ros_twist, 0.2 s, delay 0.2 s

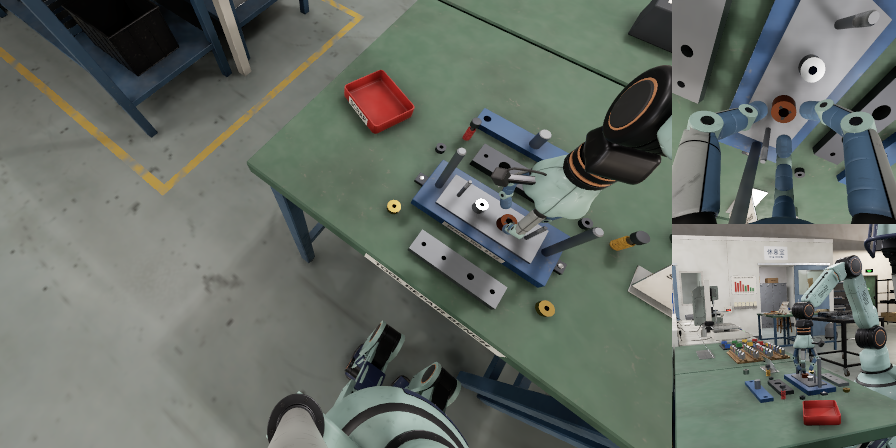R 379 114 66, 0 0 -100, 100 1 0, 38, tips 0 -28 147, 23 13 147, -24 14 146. Base. Camera 25 245 534, 28 23 -93, 62 -78 0

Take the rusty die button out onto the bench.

twist: {linear: {x: 0.001, y: 0.001, z: -0.037}, angular: {x: 0.00, y: 0.00, z: 0.00}}
gripper: {position: 0.039}
thumb: {thumb_x: 0.000, thumb_y: 0.000, thumb_z: 0.000}
index: {index_x: 0.000, index_y: 0.000, index_z: 0.000}
middle: {middle_x: 0.000, middle_y: 0.000, middle_z: 0.000}
cmd_vel: {linear: {x: 0.000, y: 0.000}, angular: {z: 0.00}}
